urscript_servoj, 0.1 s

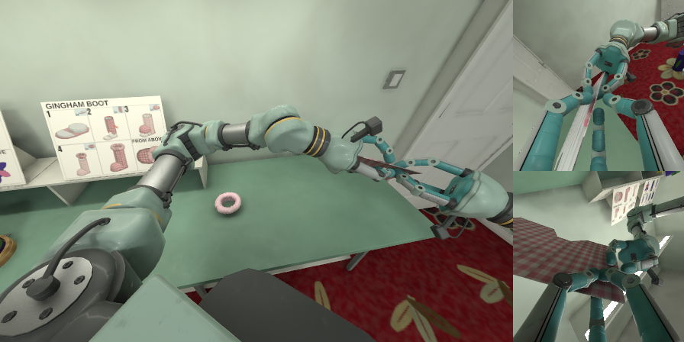R joints 52 47 -38 106 -64 52 79, 512 -89 380, 18 98 0, -59 11 80, 0, tips 0 -6 145, 3 3 145, -10 2 146. L joints 83 37 -68 125 -128 50 -70, 487 -52 395, 39 -86 -33, -91 -42 3, 18, tips 0 16 147, 16 -9 147, -14 -8 146. Torso joints 365. Base. Head 30 40. Camera 100 42 629, 66 38 -65, 50 -87 0
servoj([0.9093, 0.8249, -0.6624, 1.8586, -1.1236, 0.9029, 1.3815]) # right
rq_move(255) # right
set_thumb([0.000, -0.006, 0.145]) # right
set_index([0.003, 0.003, 0.145]) # right
set_middle([-0.010, 0.002, 0.146]) # right
servoj([1.4568, 0.6446, -1.1817, 2.1735, -2.2399, 0.8695, -1.2218]) # left
rq_move(223) # left
set_thumb([0.000, 0.016, 0.147]) # left
set_index([0.016, -0.009, 0.147]) # left
set_middle([-0.014, -0.008, 0.146]) # left
set_torso([0.365])
set_base([0.000, 0.000, 0.0000])
set_head([0.5221, 0.6986])

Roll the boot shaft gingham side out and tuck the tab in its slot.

rq_move(216) # right
set_thumb([0.000, 0.013, 0.133]) # right
set_index([-0.019, -0.011, 0.125]) # right
set_middle([0.019, -0.010, 0.125]) # right
servoj([1.4567, 0.6442, -1.1817, 2.1745, -2.2413, 0.8705, -1.2208]) # left
rq_move(225) # left
set_index([0.014, -0.009, 0.146]) # left
set_base([0.000, 0.000, -0.0004])
set_head([0.5198, 0.7006])
